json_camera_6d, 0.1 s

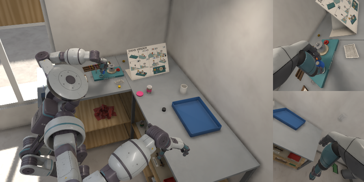R 194 349 1245, -4 75 66, 96 -15 23, 119, tips 21 -14 152, 30 130 154, 6 130 155. L -320 -196 2146, -11 73 67, -36 60 -71, 29, tips 22 -34 154, 34 -84 154, 8 -83 154. Base. Camera 1387, 4 -75 -66
{"right": {"position": [0.194, 0.349, 1.245], "rotation": [-0.273, -0.641, 0.717, 0.961, -0.150, 0.231], "gripper": 0.119, "thumb": [0.021, -0.014, 0.152], "index": [0.030, 0.130, 0.154], "middle": [0.006, 0.130, 0.155]}, "left": {"position": [-0.320, -0.196, 2.146], "rotation": [0.927, 0.322, -0.194, -0.358, 0.601, -0.715], "gripper": 0.029, "thumb": [0.022, -0.034, 0.154], "index": [0.034, -0.084, 0.154], "middle": [0.008, -0.083, 0.154]}, "base": [0.000, 0.000, 0.000]}

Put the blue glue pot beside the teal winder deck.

{"right": {"position": [0.194, 0.348, 1.245], "rotation": [-0.273, -0.641, 0.717, 0.961, -0.151, 0.231], "gripper": 0.119, "thumb": [0.021, -0.014, 0.152], "index": [0.030, 0.130, 0.154], "middle": [0.006, 0.130, 0.155]}, "left": {"position": [-0.284, -0.203, 2.120], "rotation": [0.892, 0.341, -0.298, -0.448, 0.572, -0.687], "gripper": 0.033, "thumb": [0.022, -0.032, 0.154], "index": [0.034, -0.086, 0.154], "middle": [0.008, -0.085, 0.154]}, "base": [0.000, 0.000, 0.000]}
